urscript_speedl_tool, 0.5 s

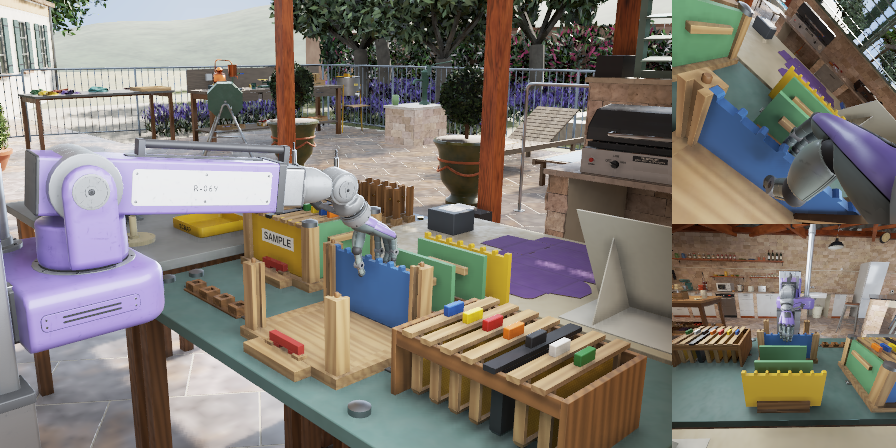R 78 472 1427, 1 100 -2, 75 1 66, 33, tips 18 20 123, 21 68 122, 3 69 124, -12 69 120, -27 71 108. Base. Camera 1398, 0 25 97, 100 0 0

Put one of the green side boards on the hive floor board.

speedl(in_tool([0.000, 0.000, 0.000, 0.00, 0.00, 0.00]), a=5)
rq_move(180)
set_thumb([-0.001, 0.014, -0.001])
set_index([0.000, -0.003, 0.000])
set_middle([0.002, 0.000, -0.001])
set_ring([0.000, 0.000, 0.000])
set_little([0.000, 0.000, 0.000])
set_base([0.000, 0.000, 0.000])
